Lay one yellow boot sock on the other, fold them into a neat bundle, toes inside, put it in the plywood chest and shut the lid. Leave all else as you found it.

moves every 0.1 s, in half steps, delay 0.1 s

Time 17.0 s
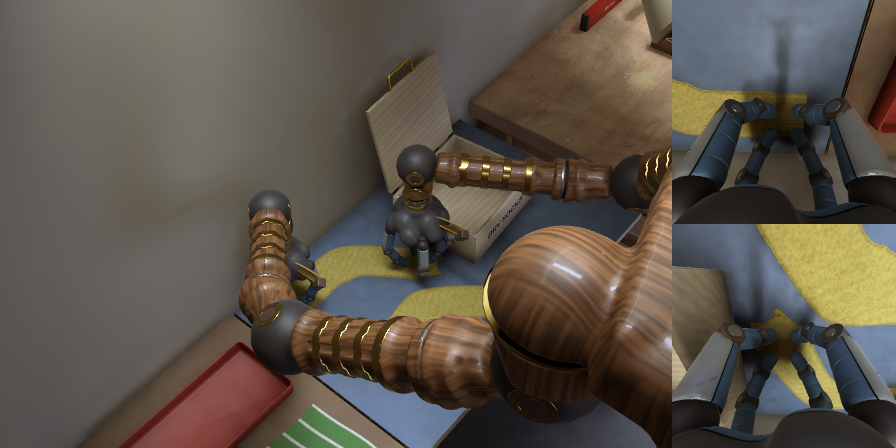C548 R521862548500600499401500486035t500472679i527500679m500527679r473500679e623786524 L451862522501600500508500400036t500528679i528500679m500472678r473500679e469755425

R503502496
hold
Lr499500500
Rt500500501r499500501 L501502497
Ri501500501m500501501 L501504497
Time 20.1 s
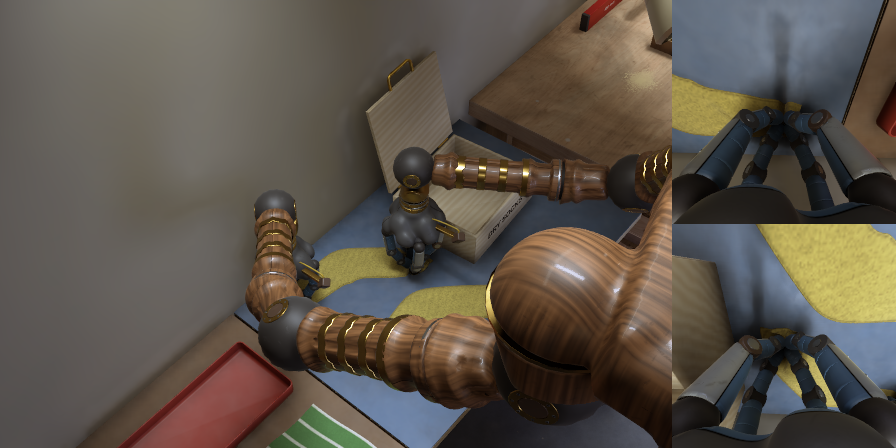C548 R519860548500600500401500486002t500490680i513501680m502511679r487502680e622785525 L453860524500600500508500400004t500512680i514500680m501488680r488500679e469754425

R520412495 L520412490
R527410491 L530410485500498500500e470474481
R538420490499496498500 L545420482499496498500e475478481
R555442488499494498500e536494509 L560442477497494499500e486494480
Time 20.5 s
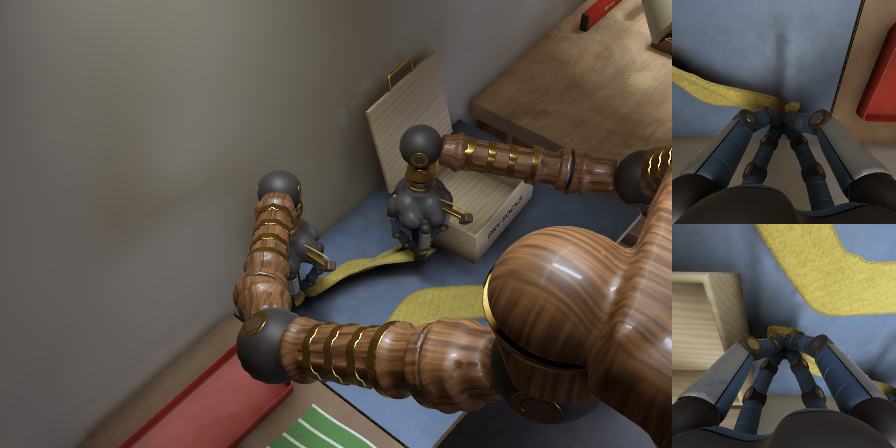C548 R524842547499600500401499486002t500490680i513501680m502511680r487502680e628784527 L458842522499600501509501400004t500512680i514500680m501488680r488500679e461750417

R569472486499492498500 L577470470497492499500e496512479
R580492485499490498500 L588490467499492498500e505522479
R581498484499490498500e569496495 L592500465499490498500e511526481
R575500485499490498500e572476520 L586500466499490498500e512526487
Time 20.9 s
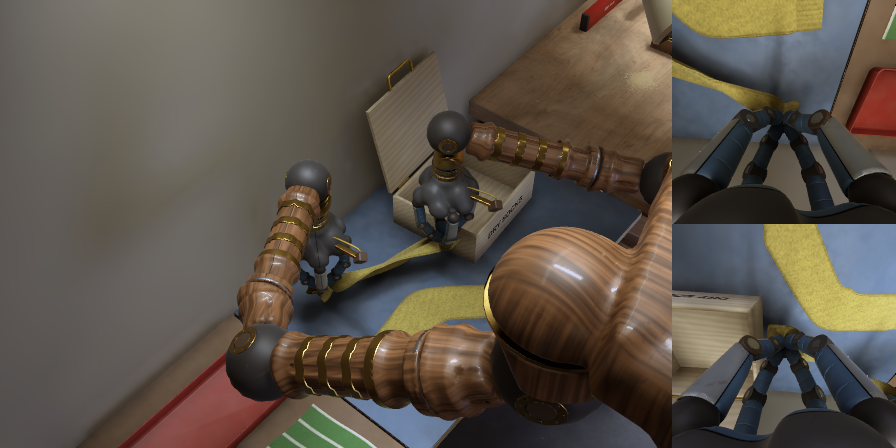C548 R539836544499600500402499480002t500490680i513501680m502511680r487502680e643785524 L475836515500600501515501401004t500512680i514500680m501488680r488500679e461754411

R567502486499492498500e564466530 L574502469499492498500e512524492
R548502489498494496500e547470526 L552502478
R523502493e517482516 L524502490497498499500
L503500496
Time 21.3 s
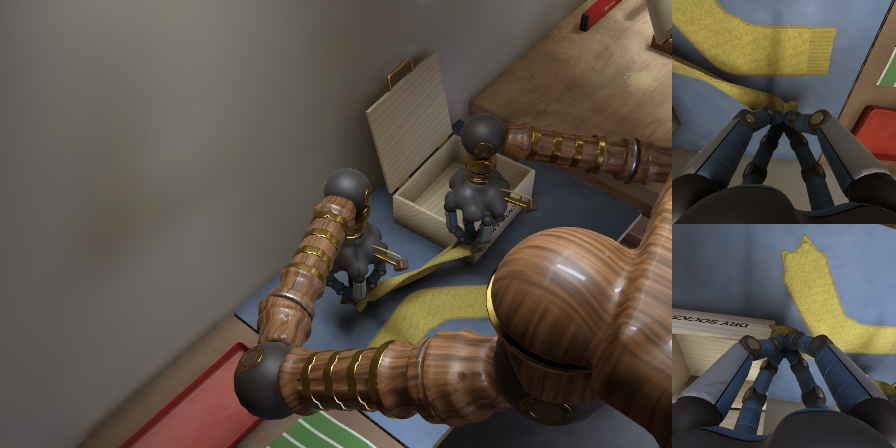C548 R552837542500600501403500474002t500490680i513501680m502511680r487502680e654780528 L490837510500600500520500402004t500512680i514500680m501488680r488500679e463758409

hold
hold
hold
hold
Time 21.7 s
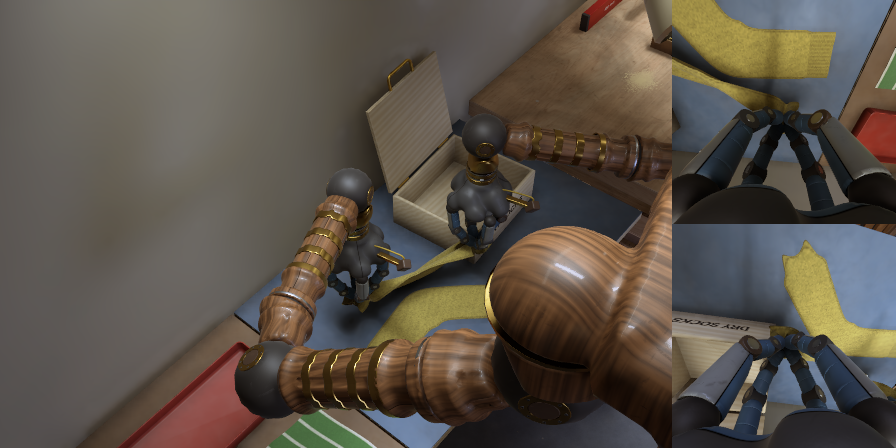C548 R551837542500600500403500474002t500490680i513501680m502511680r487502680e654780528 L489837510500600499521499402004t500512680i514500680m501488680r488500679e463758410

hold
hold
R499498498
hold
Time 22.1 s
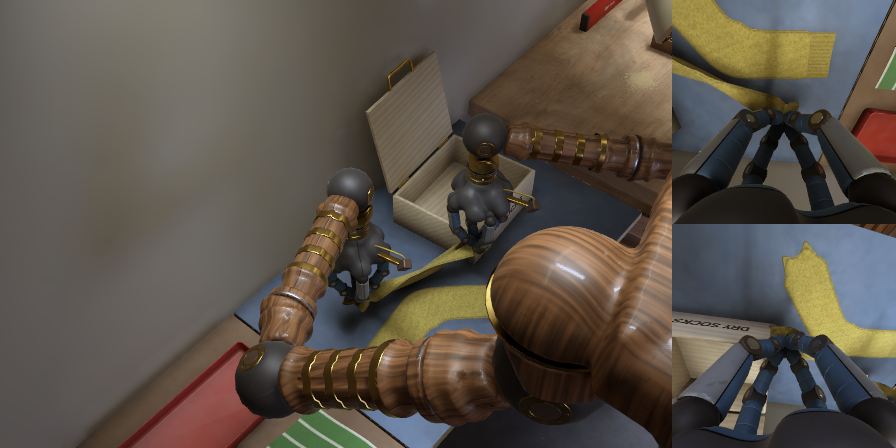C548 R552837542500600500403500474002t500490680i513501680m502511680r487502680e654780528 L489837510500600499521499402004t500512680i514500680m501488680r488500679e463758410

R501498497
hold
hold
R512514479 L511514477
R521530458 L520530456
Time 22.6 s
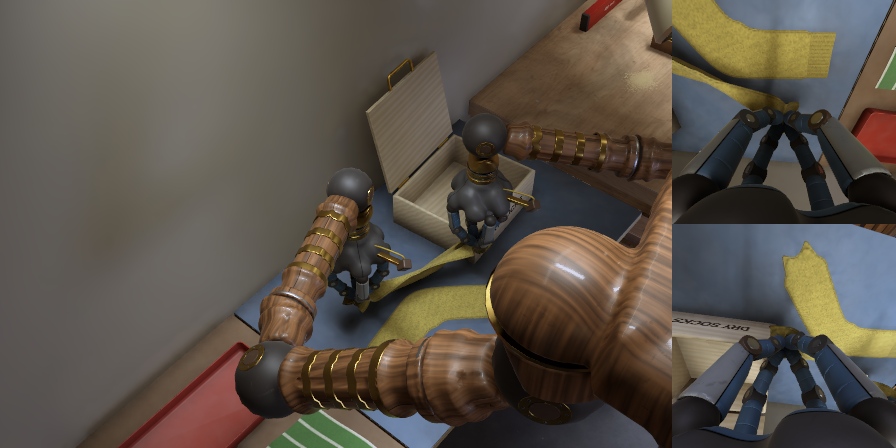C548 R553838541500600500403500474002t500490680i513501680m502511680r487502680e655780527 L490838508500600499521499402004t500512680i514500680m501488680r488500679e463759408

R527538446 L527538446
R526540445 L529540445
R524542450 L524544450
R520542456 L521544458e509522469
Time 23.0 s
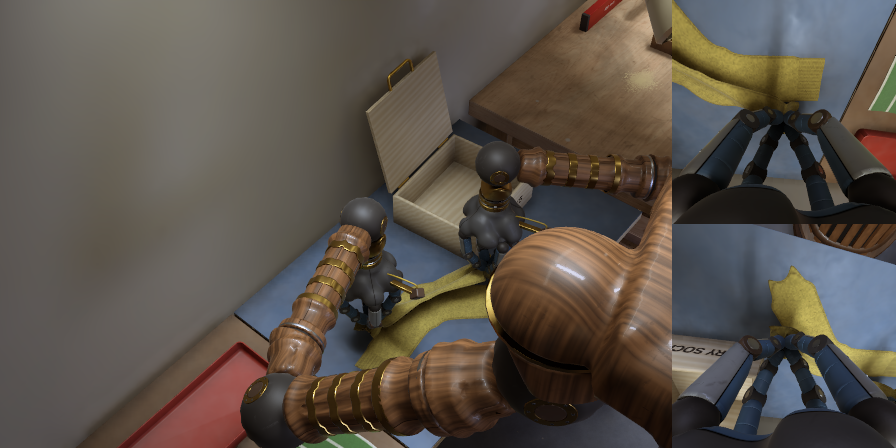C548 R558848530500600500403500474002t500490680i513501680m502511680r487502680e662783520 L496848497500600500521500402004t500512680i514500680m501488680r488500679e465766398

R520542463 L518542464e507516474
R517542467 L517542467e509518478
R516538470 L516540470e509518478
R513534473m498484490r518498490 L512534471t500489493e511516481
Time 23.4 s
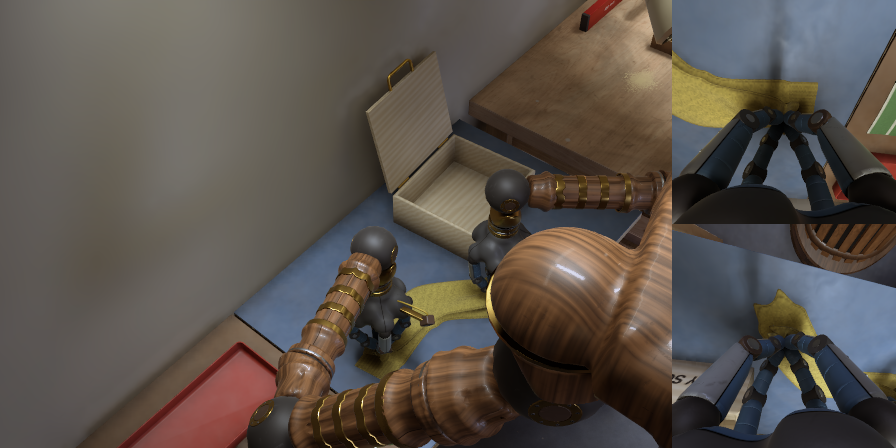C548 R562857522500600500403500474002t500490680i513501680m502511680r487502680e666785516 L500857490500600500521500402004t500512680i514500680m501488680r488500679e467770393

R512520483t500503496i493499494m498494494r508498494 L505520479t500497496i491500493m499508493r508500494e506508486
R508506494t500487499i511499498m498516501r490498498 L499506489t500513499i508500497m499490497r490500498e501500493
R508500498t500475500i520499501m498522501r478499499 L496500491t500518500i519500499m499479499r478499499e497498495
R509498500t500475500i525500500m498522501r475499500 L496498491t500522501i522500501m500476501r476499501
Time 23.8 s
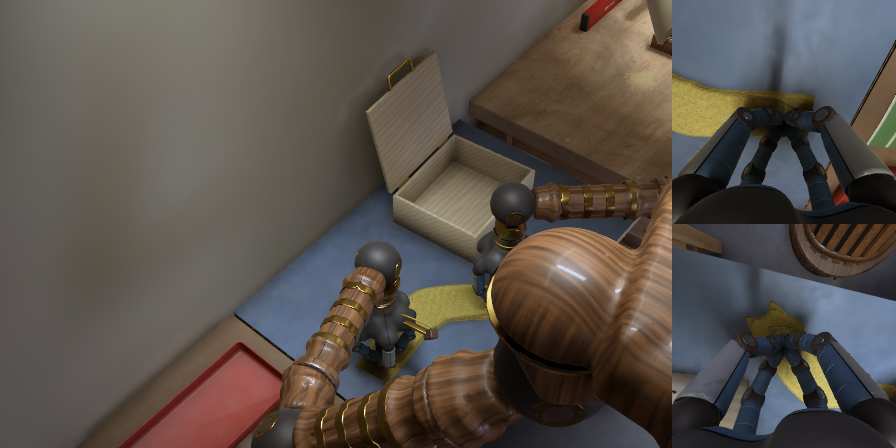C548 R564860520500600500403500474022t500479679i519500678m501521679r480500677e668784515 L500860487500600500521500402020t500522678i519500677m500482677r482501677e468771390

R508498498t500483500i519500501m499518500r477500501 L496498491t500513501i517500502m500482502r482499502
R508498498500498500500m500510500r490500501 L496496493t500506500i507500501m500492501r492500501
R511494499501488502500t500498500m500505500r498500501 L499488494r498500500
R513492500502478504500i501500500 L501476497
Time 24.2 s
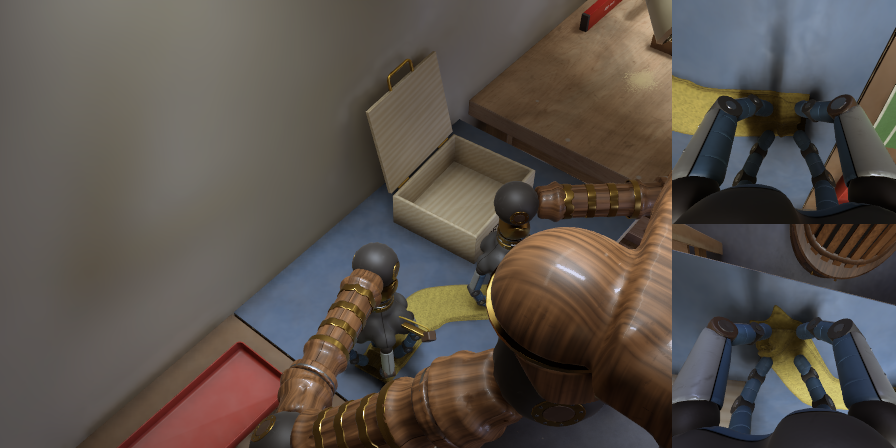C548 R565860520500600500404500473055t500462679i538500679m500537679r460500679e669783516 L499859486500600499521499402050t500535679i535500679m500465679r465500679e467771389

R516490501500470504500 L502468499
R519488502500466504500 L501464497
R521488501500464504500 L499462498
R521488501500464504500e523466529 L498462496
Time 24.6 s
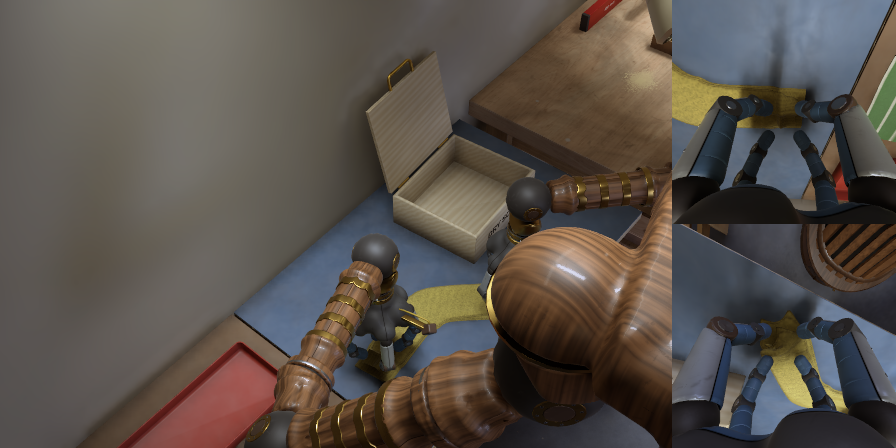C548 R570858521496600500415497447056t500462679i538500679m500537679r462500679e676775524 L499851486500600500521500402050t500535679i535500679m500465679r465500679e465769388

R519490502503464505500e523466524 L489454487e479480490
R518494500502468504500 L476442474e473474478
R515500499499480503500 L460434455500500500500e469470455
R508504498 L446434442e467466438
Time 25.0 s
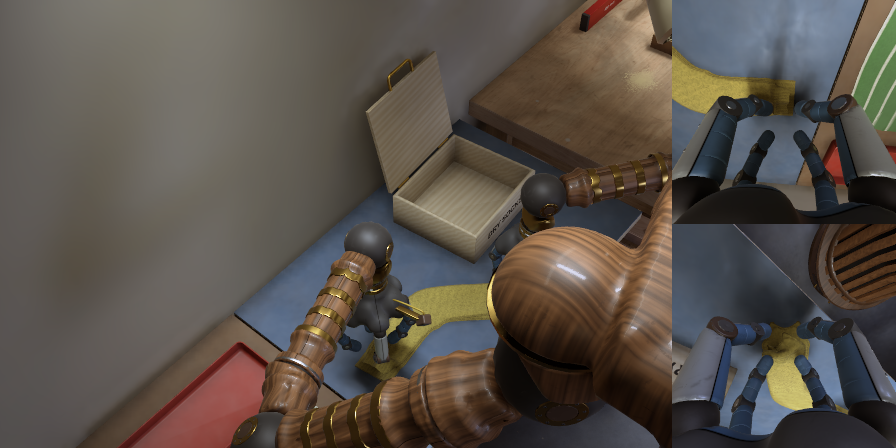C548 R573857522493600500429495430056t500462679i538500679m500537679r462500679e680768528 L494839481500600500521500402050t500535679i535500679m500465679r465500679e460764382

R505508497 L435436434e469462430
R505510497 L432440431e472462427
R504512498 L431446429e476462425
R502514499 L431452429e482464424
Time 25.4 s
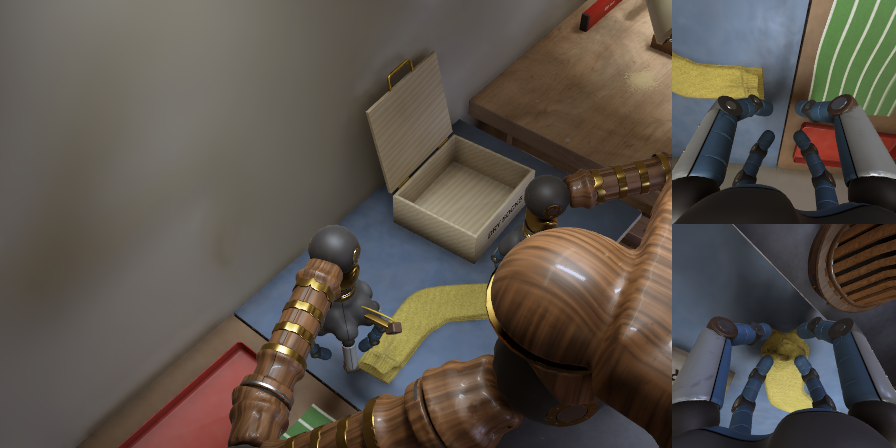C548 R574859522493600500429495429056t500462679i538500679m500537679r462500679e681768527 L479826466500600500521501402050t500535679i535500679m500465679r465500679e454756365

R502514499 L439460437e487468435
R501510497 L453470450e491474451
L473484473e495484476
R502502499
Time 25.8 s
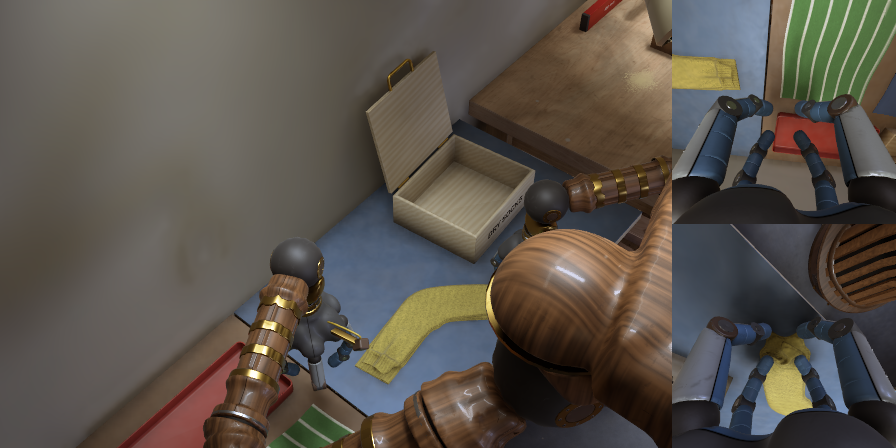C548 R574861522493600500429495429056t500462679i538500679m500537679r462501679e681769527 L469819456500600500521500402050t500535679i535500679m500465679r465500679e452750353

L502500499
hold
Rr500499500
R502502499
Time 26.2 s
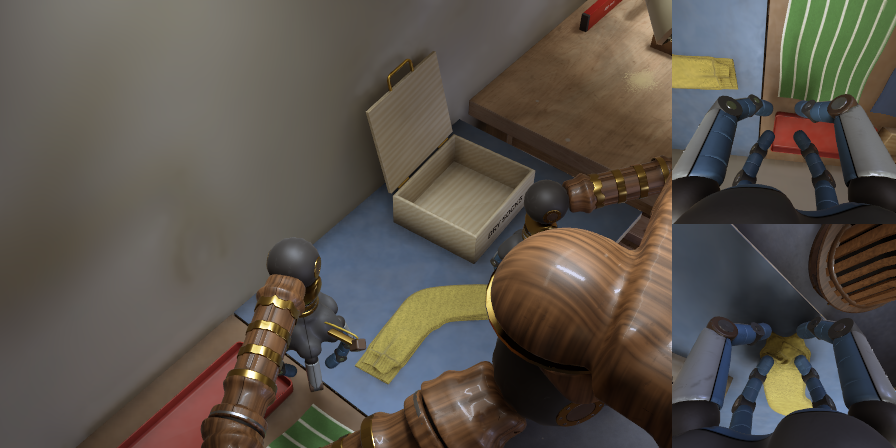C548 R574861522493600500429495429056t500462679i538500679m500537679r462501679e681769527 L469820456500600500521500402050t500535679i535500679m500465679r465500679e452750353

R502504499r500498500
R501506497
Rt500503500i498500500m500497500r502499500
R499504498t500505500i496500500m500495500r504499500
R497504499
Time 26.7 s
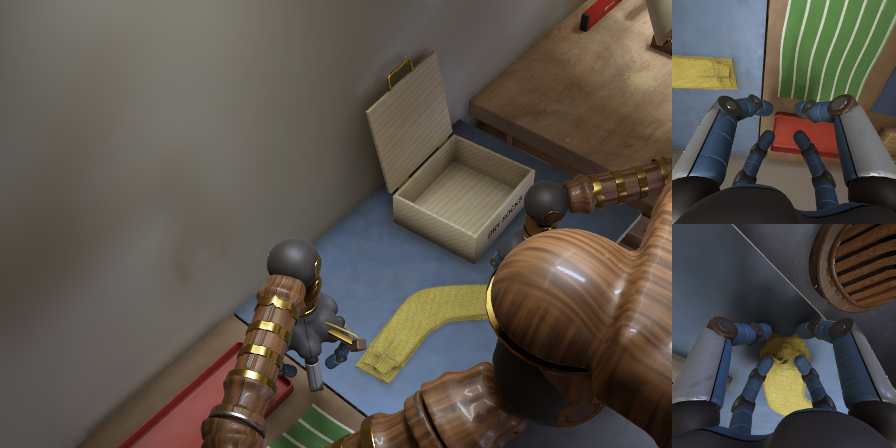C548 R574862522493600500429495429053t500463679i537500678m500536679r463500678e681769527 L469820456500600500521500402050t500535679i535500679m500465679r465500679e452750353

R497504499t500505500i496500501m500495500r504500501
R495506498t500505500i496500501m500495500r503500501
R495506498t500505500i496500500m500495500r503501501
R495506498t500505500i495500500m500495500r503501501
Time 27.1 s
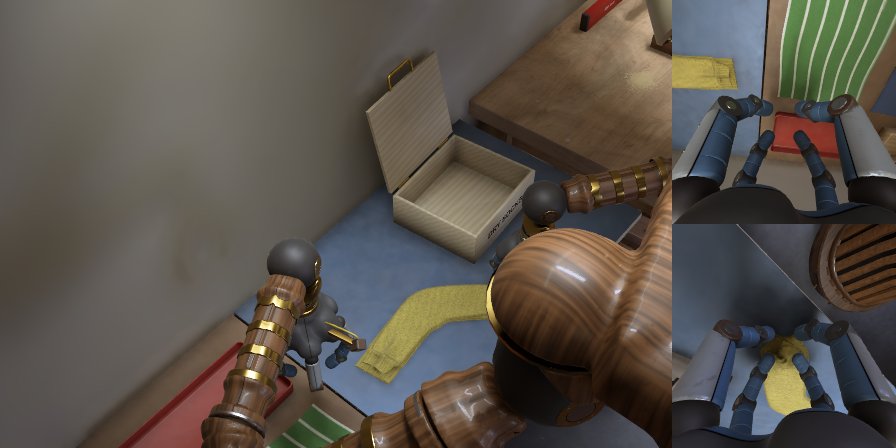C548 R572862522493600500429495430041t500470679i532500679m500530679r468499678e679769527 L469820456500600500521500402050t500535679i535500679m500465679r465500679e452750353

R495506498t500505500i495500500m500495500r503501501
R495506498t500505500m500495500r503501501
R495506498t500505500i496500500m499495500r503502501
R496506496t500505500i496500500m499495500r502502501
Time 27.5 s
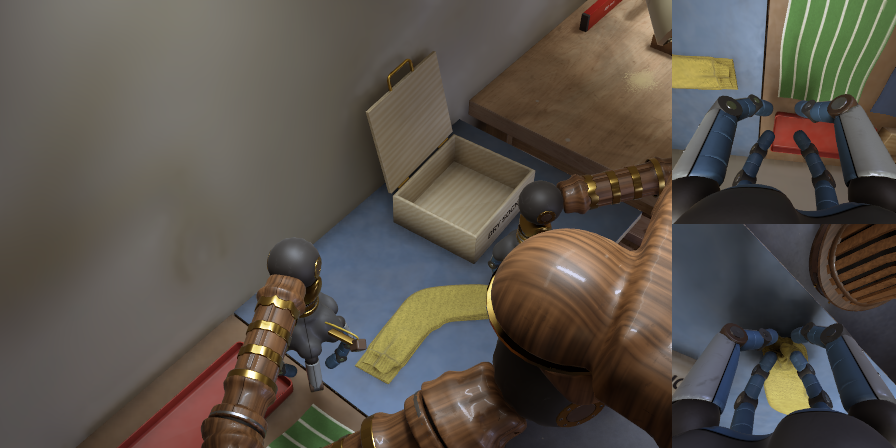C548 R571862522493600500429495430029t500476679i526500679m501525679r474498677e678770527 L469820456500600500521500402050t500535679i535500679m500465679r465500679e452750353

R496506496t500505500i496500500m499495500r502502501
R495506498t500505500i496500500m499495500r502502501
Rt500505500i496500500m499495500
Rt500505500i496500500m499495500r502502502
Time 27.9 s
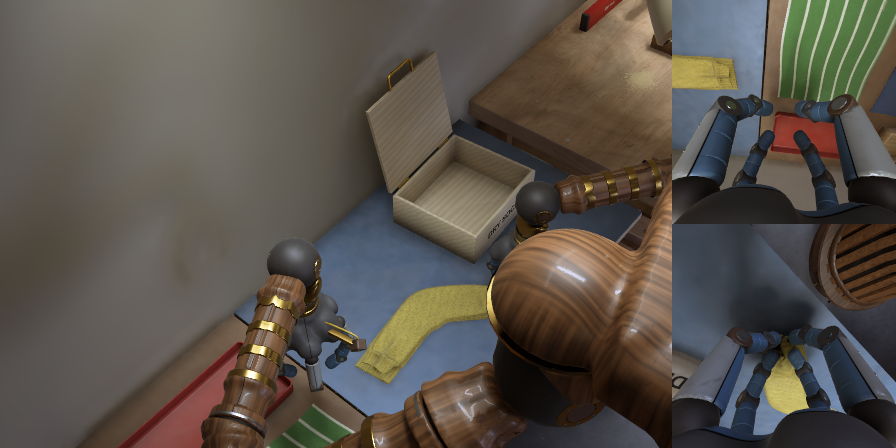C548 R570862522493600500429495430019t500481679i523500679m501520679r478498677e677770528 L469820456500600500521500402050t500535679i535500679m500465679r465500679e452750353

Rt500505500i495500500m499495500
Rt500506500i495500500m499500500r502502501
Rt500506500i495500500r498502501
Rt500507499i494500499
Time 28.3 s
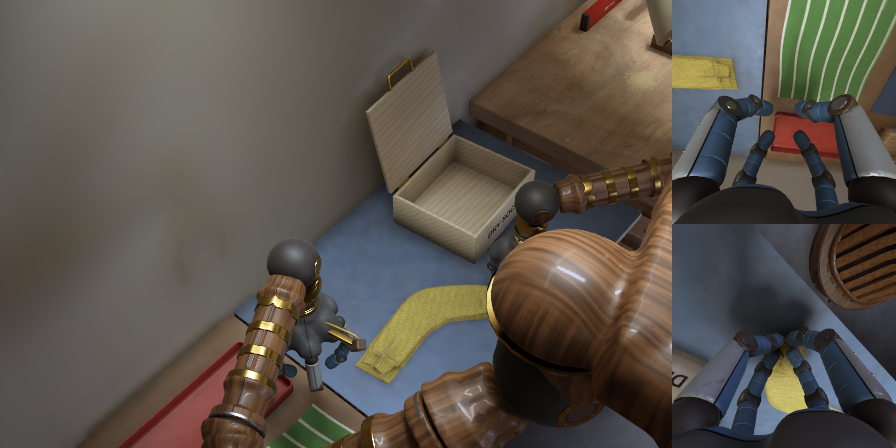C548 R570862522493600500429495430012t500486680i519500679m502517680r480498678e677770528 L469820456500600500521500402050t500535679i535500679m500465679r465500679e452750353

Rt500508498i493500499
R498504496501498497500t500504498i497499498m499497499r500502500
R489482496501494493500t500508495i491499495m499491496r507501497
R476458496500490487500t500511493i485498491m499485492r513501494
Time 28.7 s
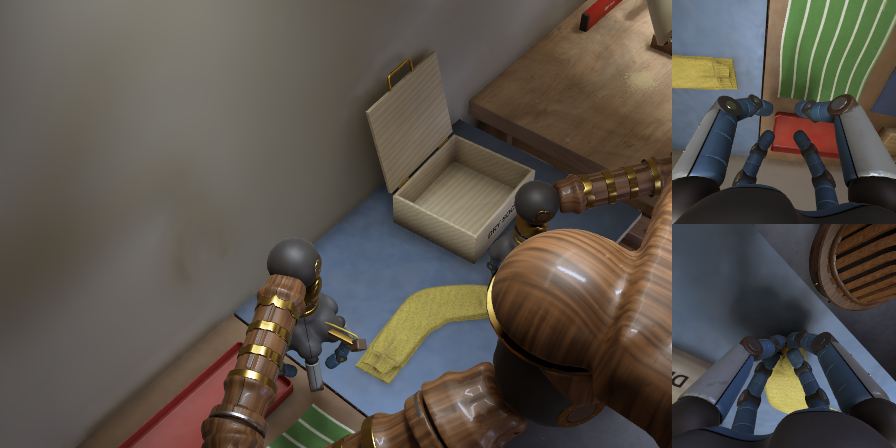C548 R570861522494600500430496429009t500490680i517502680m501519679r479499678e674770529 L469820456500600500521500402050t500535679i535500679m500465679r465500679e452750353

R461448497500486482500t500513493i483498491m499483491r515501493
R446452496501484479500i483497491
R437464496504484480500m499487493
R432474494504484480500
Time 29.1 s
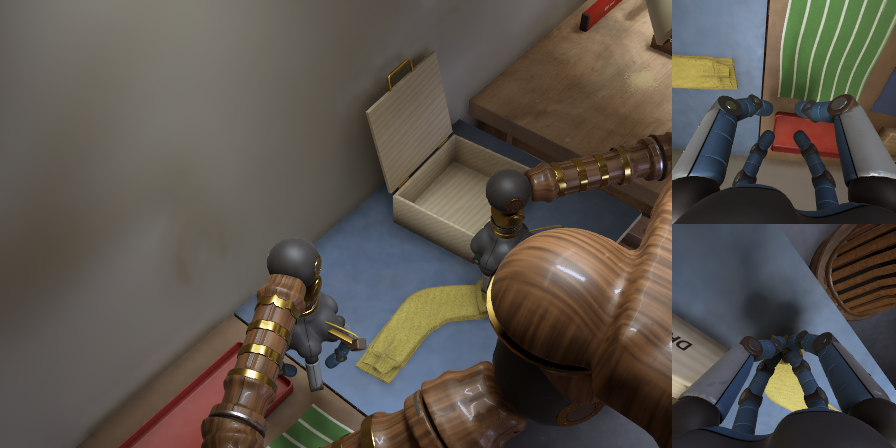C548 R560851522508600501438505422002t500492679i516504679m501514677r485499676e654771539 L469820456500600500521500402050t500535679i535500679m500465679r465500679e452750353

R429482493504484480500
R429488493504484482500
R435494486504484482500
R442500478506484481500
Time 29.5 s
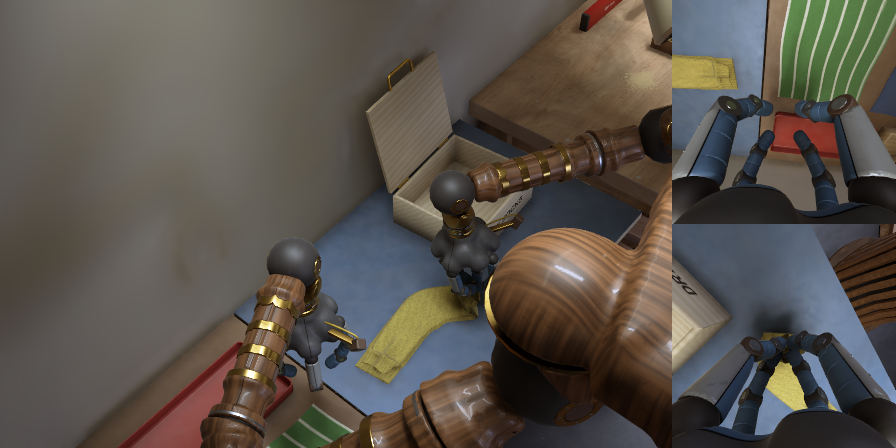C548 R545847521522597505450516415002t500492679i516504679m501514677r485499676e627770542 L469820456500600500521500402050t500535679i535500679m500465679r465500679e452750353

R449506474507484483500e388484500
R453510474507484483500e388468505
R459516476507482483500e387460503
R464524478507482483500e389460493
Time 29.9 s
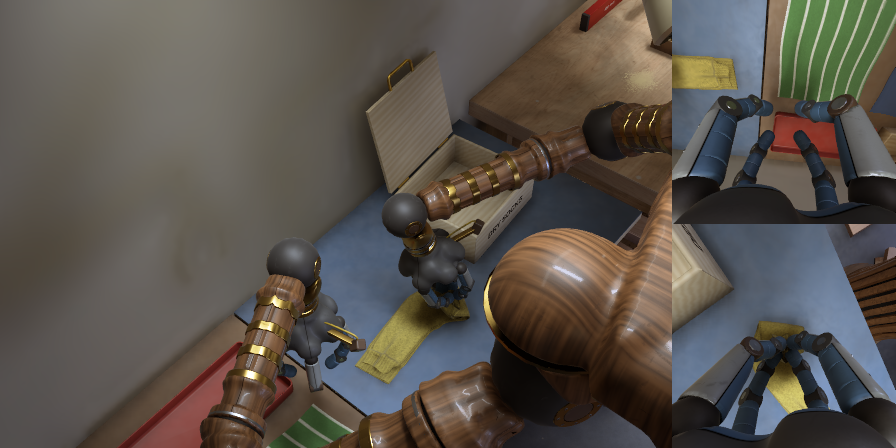C548 R533849515536592513464527411002t500492679i516504679m501514677r485498676e601764543 L469820456500600500521500402050t500535679i535500679m500465679r465500679e452750353

R473528482508486485500e402464487
R481528489507488487500e417468486
R490520494504492494500t500506495i488496493m499492495r505502497e447480488
R496506497t500493498i500496497m499503499r496502500
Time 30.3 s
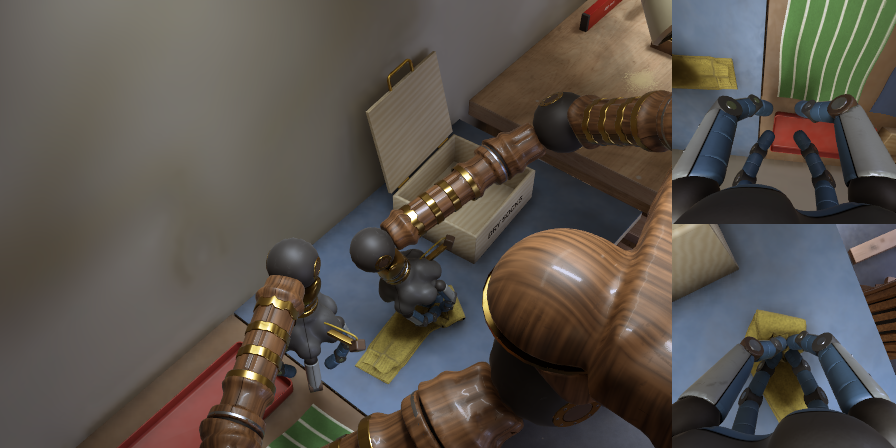C548 R528855512545586523478535409002t500492679i516504679m501513677r485498676e584758540 L468820456500600500521500402050t500535679i535500679m500465679r465500679e452750353

R500500500496500509500t500484500i510496499m499512501r489502502
R502500499489500519500t500485501i512497500m499515502r487502503
R499502498487500527500t500484501i513499502m499514503r488501503
R496502497486500530500t500493500i507500501m499508501r494500501
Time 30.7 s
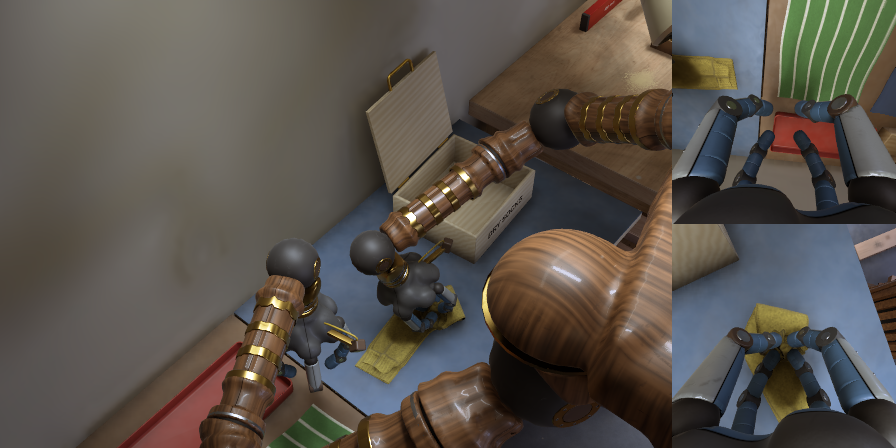C548 R527856512537591519475529408028t500477679i524500678m501524678r475500678e591758543 L468820456500600500521500402050t500535679i535500679m500465679r465500679e452750353

R487502491484500530500i502500501m499502501r499500501
R475502486484500530500m500499500r501500500
R468502480485500528500i499500500
R462504479487500527500t500498500i501500500m500501500r499500500
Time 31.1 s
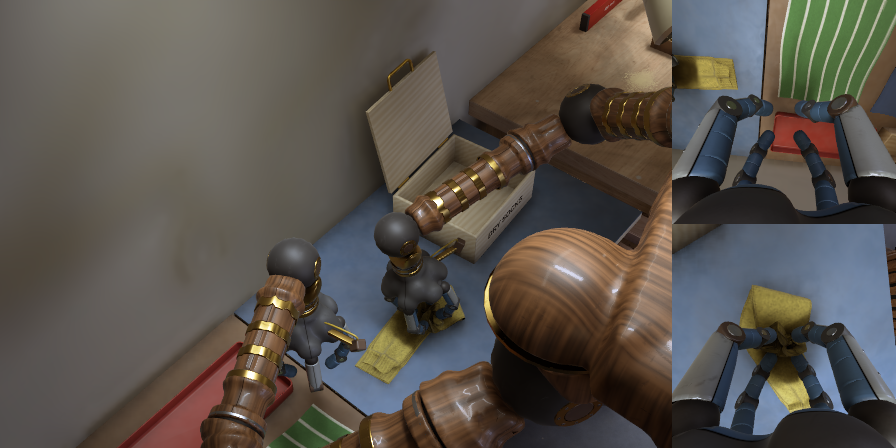C548 R521857509515599508471512405037t500472679i529500679m500529679r471500679e603761546 L469820456500600500521500402050t500535679i535500679m500465679r465500679e452750353

R463506480488500521500t500497500i503500500m500504500r497500500
R466504481492500515500t500499500i502500500m500502500r498500500
R477496485496500509500t500496500i504500500m500504500r495500500
R487490491m500503500
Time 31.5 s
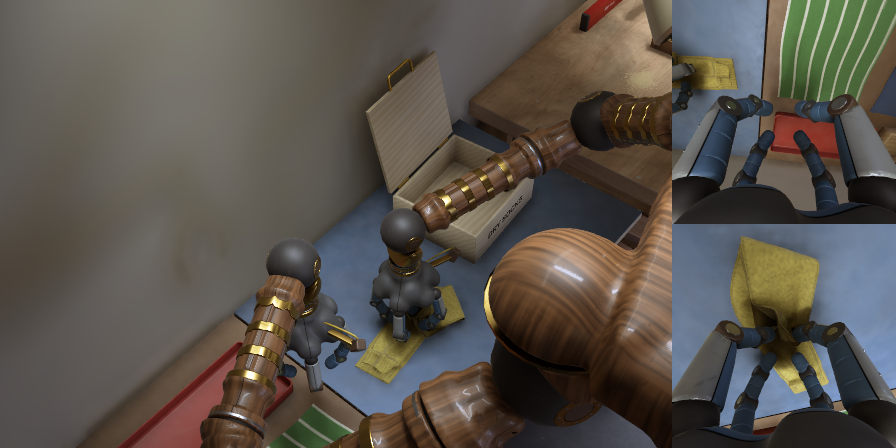C548 R512858505502600500470501405041t500470679i530500679m500531679r470500679e605764544 L469820456500600500521500402050t500535679i535500679m500465679r465500679e452750353

R493490495i503500500r497500500
hold
hold
hold
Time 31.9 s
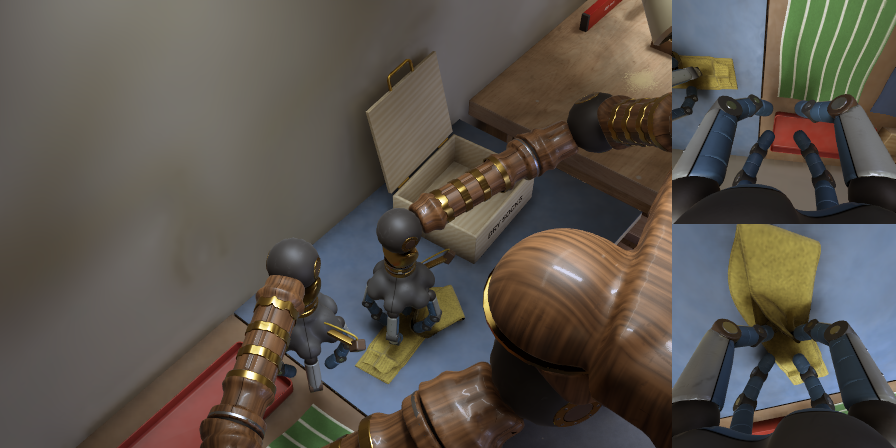C548 R511857504501600500470500405048t500466679i533500679m500533679r466500679e604764544 L468820456500600500521500402050t500535679i535500679m500465679r465500679e452750353

hold
hold
R504500503
hold
hold
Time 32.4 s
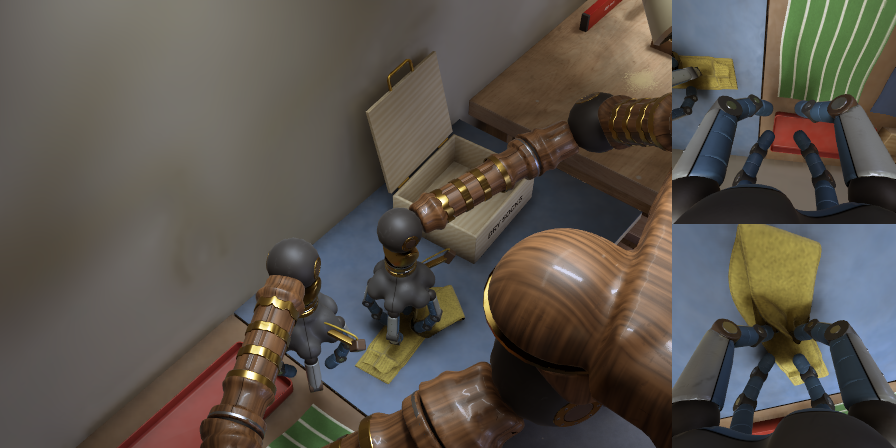C548 R511857504501600500470500405048t500466679i534500679m500534679r466500679e604764544 L468820456500600500521500402050t500535679i535500679m500465679r465500679e452750353

hold
R502464499
R503430501e497472521 L503500501
R514412511e509462531 L509504504
R533412526e530462537 L514510511502500499500
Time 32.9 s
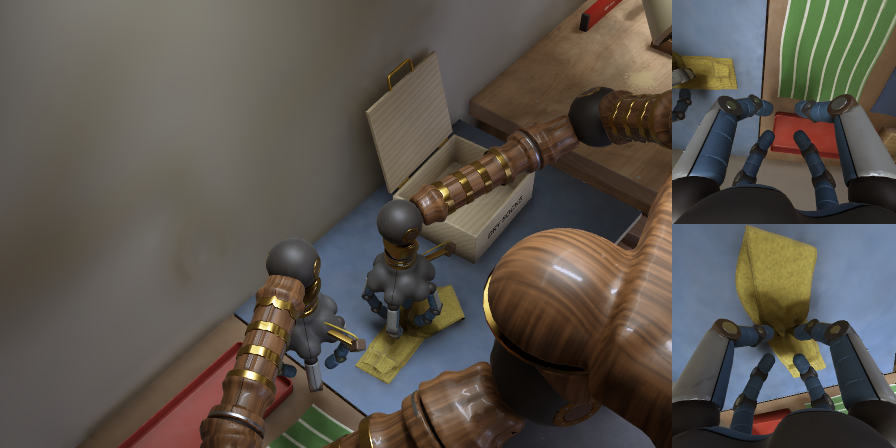C548 R511849504500600500470500405048t500466679i534500679m500534679r466500679e605761547 L468820456500600500521500402050t500535679i535500679m500465679r465500679e452750353

R557434547e559466537 L521518516
R577460564e584472534 L529524521
R586474573e596472530 L532526524502500499500
R588478572e598470525 L530528525
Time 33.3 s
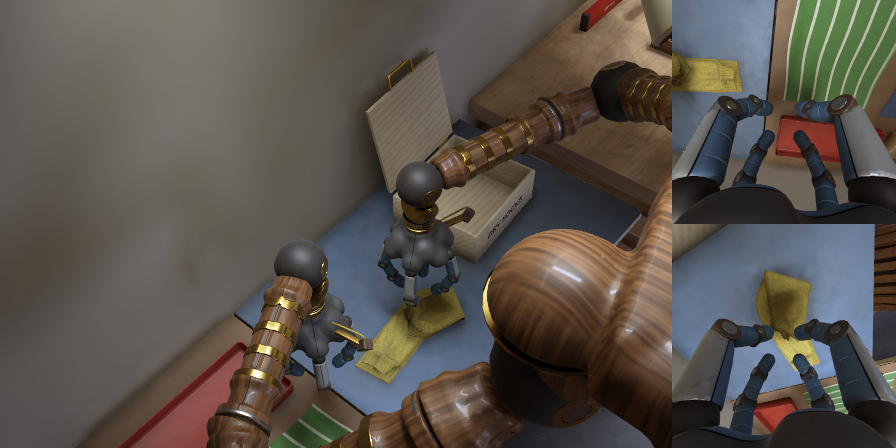C548 R524834516500600500470500405048t500466679i534500679m500534679r466500679e623752556 L473825460501600501521500402050t500535679i535500679m500465679r465500679e454754358

R587478571e595468520 L530528523502500499500
R586478569e594468513 L530528523
R584478570e592464510 L527530522503500501500
R584478570e590460506 L527528522504502500500
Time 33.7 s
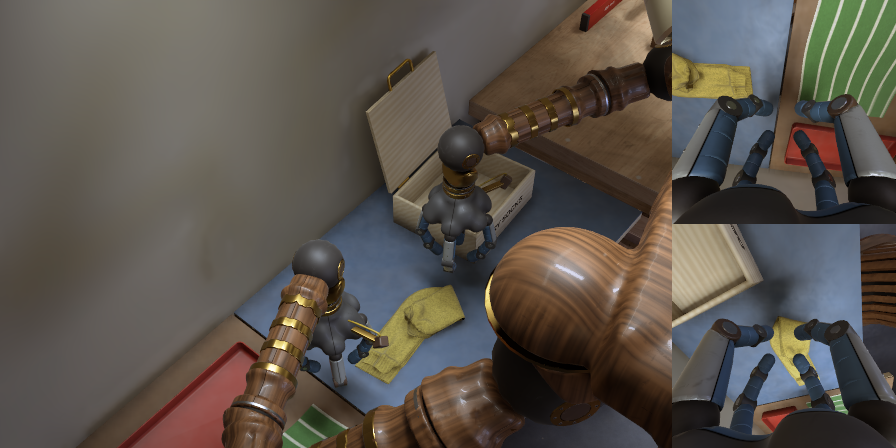C548 R543829532500600500470500405048t500466679i534500679m500534679r466500679e646744559 L480831466502600502521501402050t500535679i535500679m500465679r465500679e456759363

R584478570 L529528521
R583476568 L529528521502500499500
R584478570 L529528521502500499500
R584478570500500500500 L529528521504500498500
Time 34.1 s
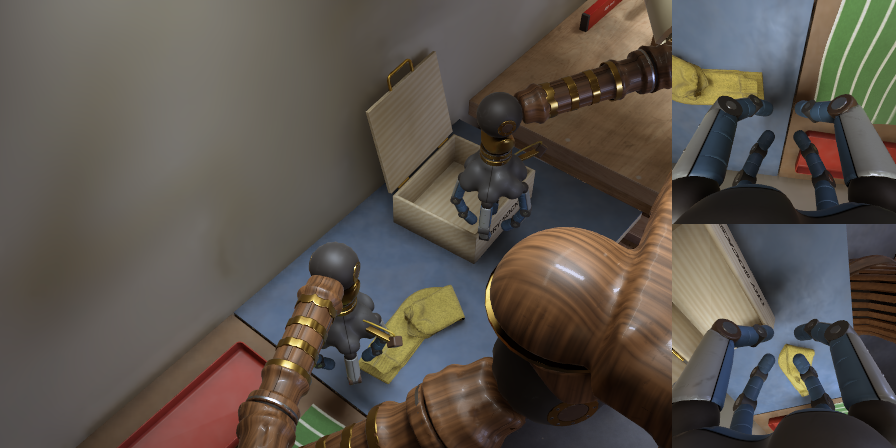C548 R562825548500600500470500405048t500466679i534500679m500534679r466500679e667735557 L486838471502600503520503402050t500535679i535500679m500465679r465500679e459763368

R583476568 L527528522
R583476568 L527528522
R582478569 L529528521502500499500
R580478565 L526532521504500498500
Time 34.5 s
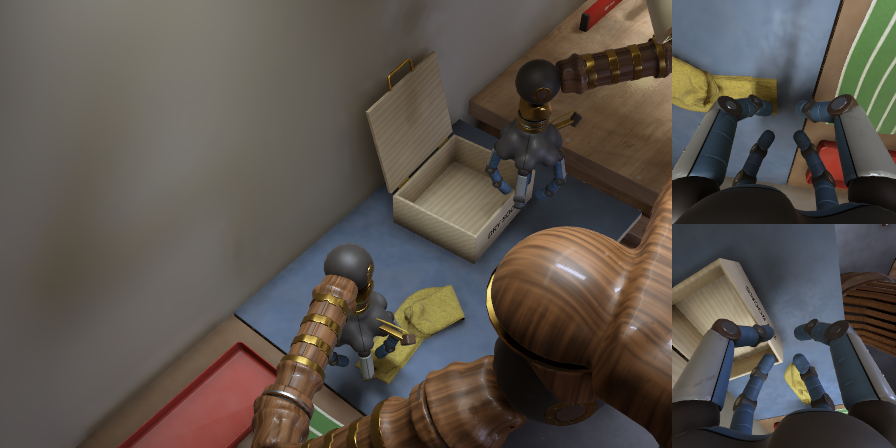C548 R581820563500600500470500405048t500466679i534500679m500534679r466500679e685727552 L492845477503600504520503402050t500535679i535500679m500465679r465500679e462767374

R560482548 L522546521e516518523
R537488529 L517558516e516518523
R518494513 L512560510
L507552505
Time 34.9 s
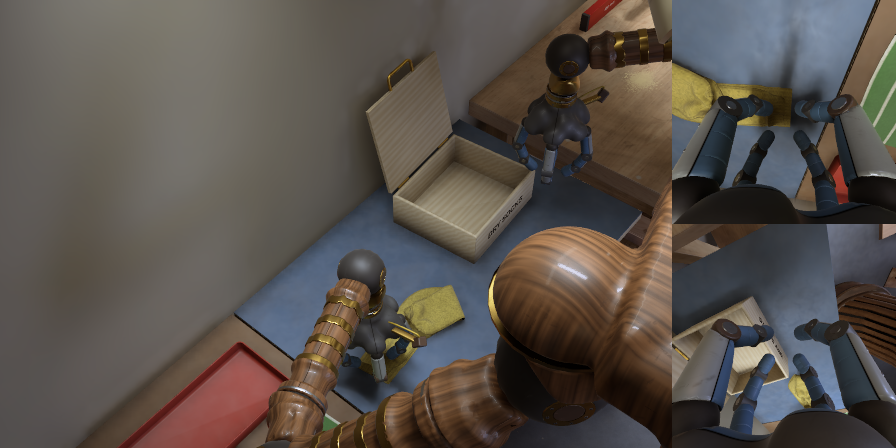C548 R593817573500600500470500405048t500466679i534500679m500534679r466500679e692723549 L497856481504600505520504402050t500535679i535500679m500465679r465500679e466772378

L503528501
L502506499
hold
hold
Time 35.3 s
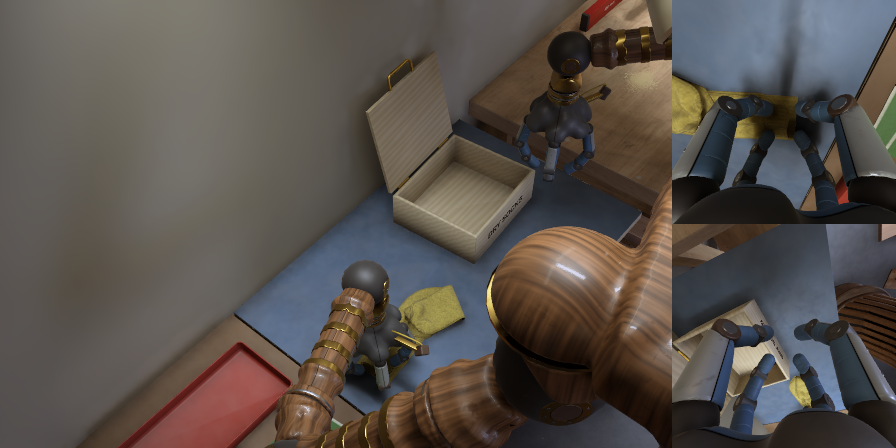C548 R593817574500600500470500405048t500466679i534500679m500534679r466500679e692723549 L497861482504600505520505402050t500535679i535500679m500465679r465500679e468773379

hold
hold
R497496495 L499500498
hold
L498500496
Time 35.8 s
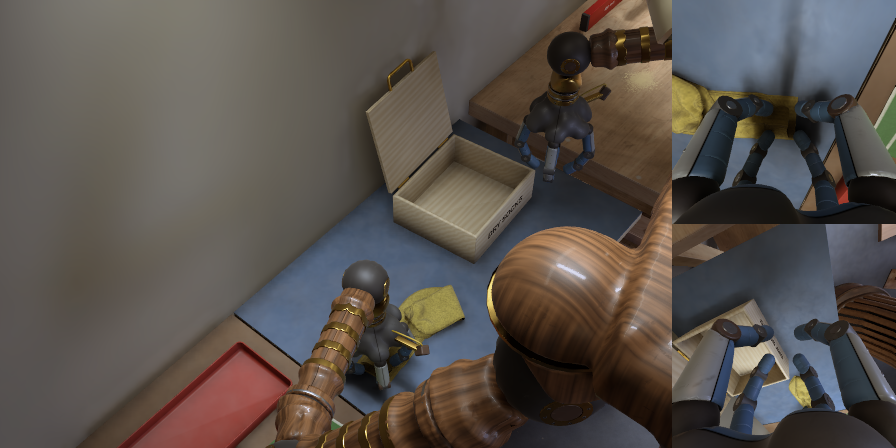C548 R593817573500600500470500405048t500466679i534500679m500534679r466500679e692723549 L497862482504600506520505402050t500535679i535500679m500465679r465500679e468773379

hold
L499498498
hold
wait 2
L501502497
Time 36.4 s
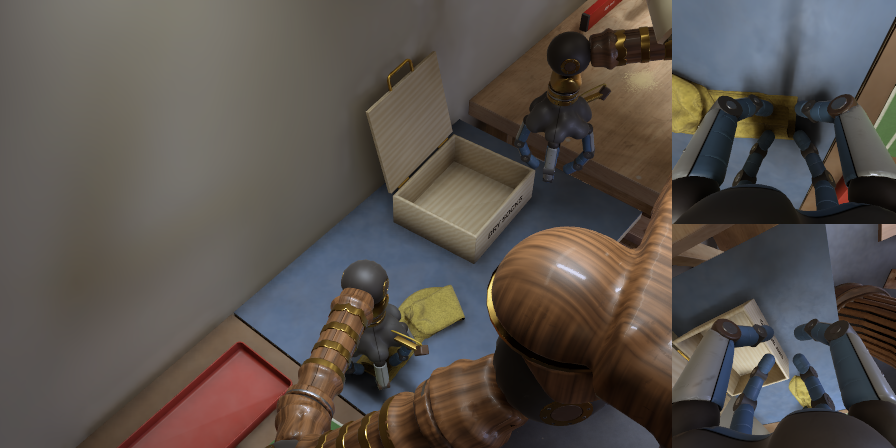C548 R593817573500600500470500405048t500466679i534500679m500534679r466500679e692723549 L497861482504600506520505402050t500535679i535500679m500465679r465500679e468773379

L501504497
L501506497
L501508497
L502508499t500495500i495500500m500505500r504500500
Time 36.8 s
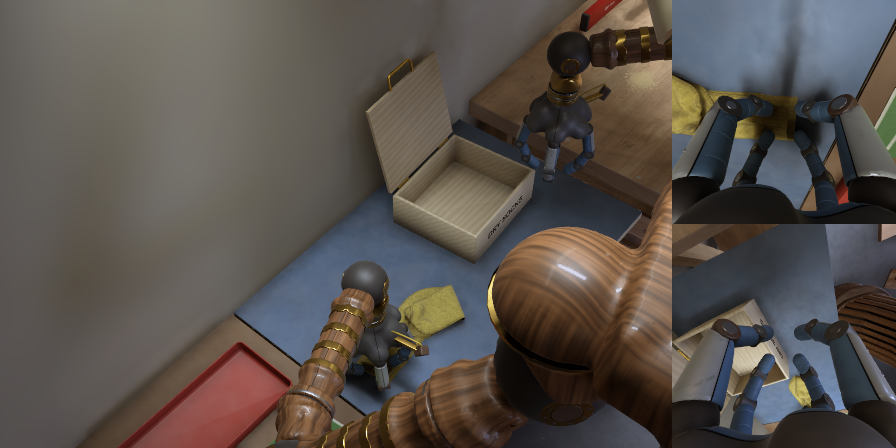C548 R593817573500600500470500405048t500466679i534500679m500534679r466500679e692723549 L497862482504600505520505402050t500534679i534500679m500465679r465500679e468773379

L503508501t500496500
L504508504t500496500r504500500
L504508504t500496500i495500500m500505500r504500500
L504506503r504500501
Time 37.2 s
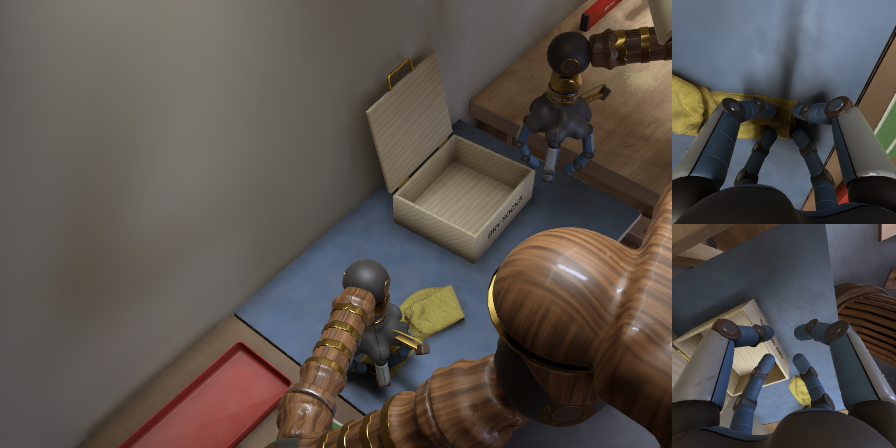C548 R593817573500600500470500405048t500466679i534500679m500534679r466500679e691723549 L498862483504600505520504402039t500530678i529501678m499471678r469500678e468774380

L504508503t500496501i497499501m501503501r504500501
L504508504t500496501i496499501m501504501r504500501
L506508504t500496500m501504501r505499500
L506508504t500495500i496500501m501504501r505499500
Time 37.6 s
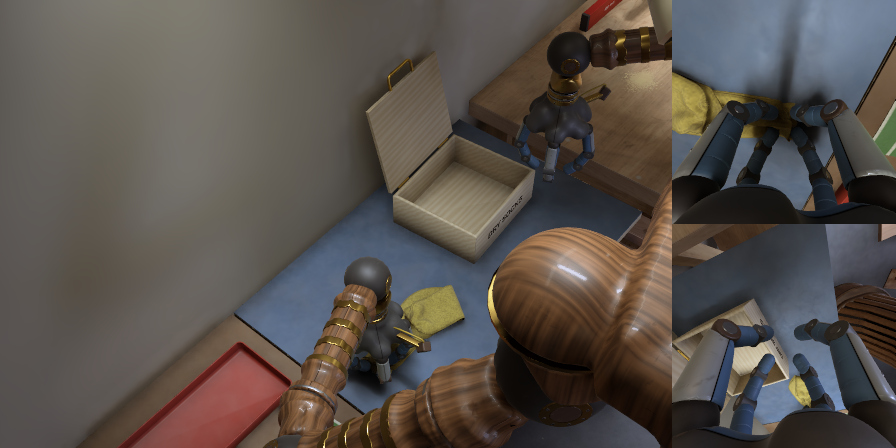C548 R593817573500600500470500405048t500466679i534500679m500534679r466500679e691723549 L498862485504600505520504402028t500524679i523501679m499477679r474501679e469774382

L506508504t500495500i496499500m501504500r506499500
L505508502t500495500i496499500m501504500r505499500
R498498496 Lt500495500i496499501m501504501r505500500
Lt500495500r505500500
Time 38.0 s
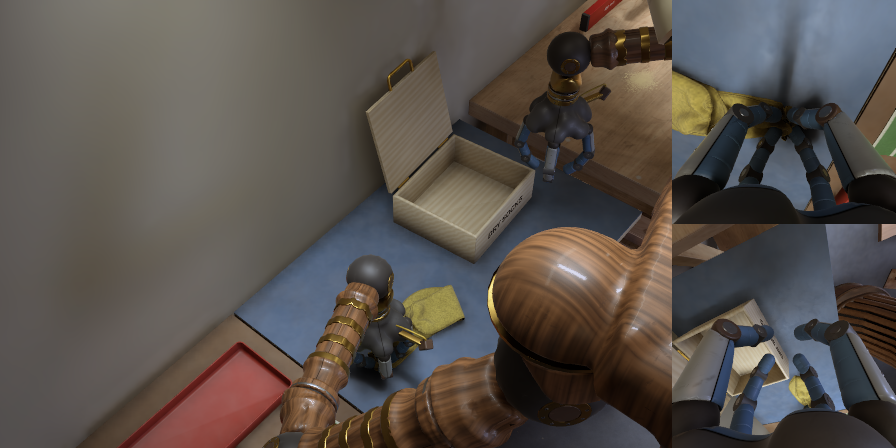C548 R593817573500600500470500405048t500466679i534500679m500534679r466500679e691723549 L499862486504600506520505402017t500519679i518501678m499482678r480500679e469774382

Lt500495500i496499501m501504501r505500500
Lt500494500i500499500m502499500r506499500
Lt500494500r507499499
Lt500493499r508499499
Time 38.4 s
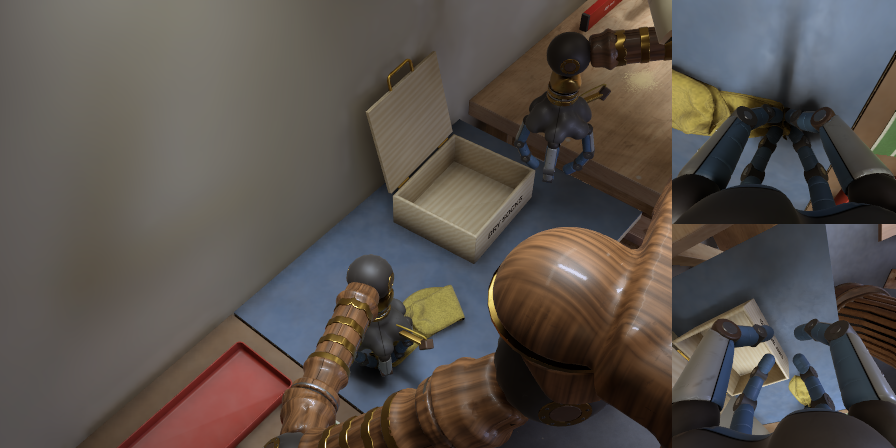C548 R593817573500600500470500405048t500466679i534500679m500534679r466500679e691723550 L499862486504600506520505402012t500514680i517501679m499483679r484500680e469774382

Lt500493499r508500499
Lt500497498i498500499m500501499r504500498
Lt500493496i492500497m500508497r510500495
Lt500488493i486500493m500514493r516500491
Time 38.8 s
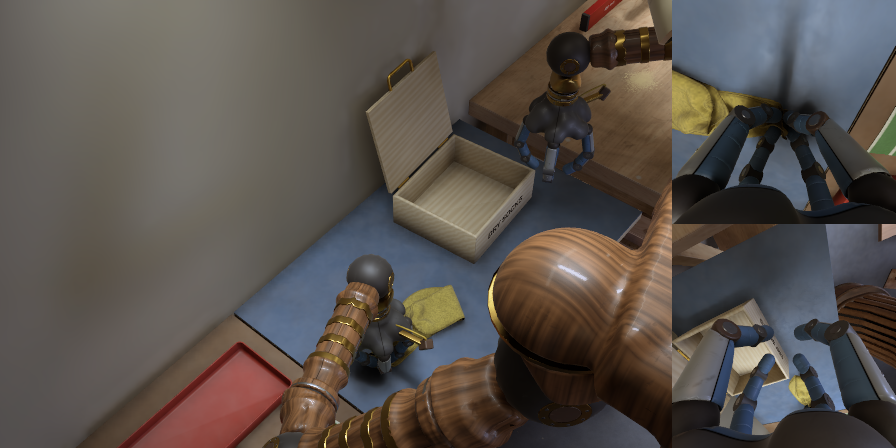C548 R592817573500600500470500405048t500466679i534500679m500534679r466500679e691723550 L499862485503600505520505402010t500512680i518500679m500482679r486500680e469774382

Lt500486492i483500491m500517491r519500489
Lm500515492
L503498501500502500500
L505472506495508503500t500487493
R501498497 L513448516490514507500
